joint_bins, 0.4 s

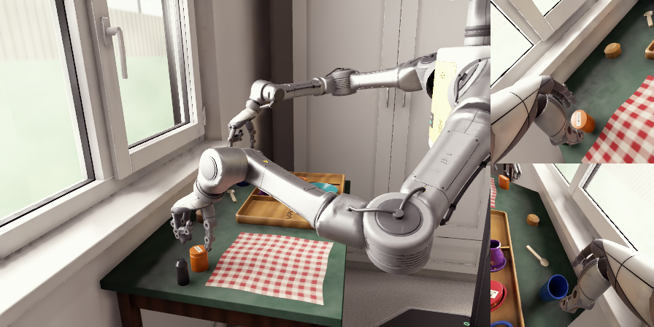R joints 66 57 -63 92 78 -52 10, 754 -223 903, 0 0 -100, 77 64 0, 48, tips 11 7 134, 16 95 136, 7 47 80, -11 44 71. L joints 31 52 -25 99 52 -67 13, 698 366 826, 0 0 -100, -94 34 0, 56, tips 13 -15 134, 26 -87 135, 7 -87 135, -11 -43 71. Torso joints 658. Base. Camera 358 1071 1242, 27 -92 -29, -96 -27 -5

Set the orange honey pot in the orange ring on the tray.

128 128 128 128 128 128 128 118 128 128 128 128 128 128 128 128 128 128 128 128 127 127 128 128 127 129 128 138 128 128 128 128 128 128 128 128 128 128 128 128 128 128 128 128
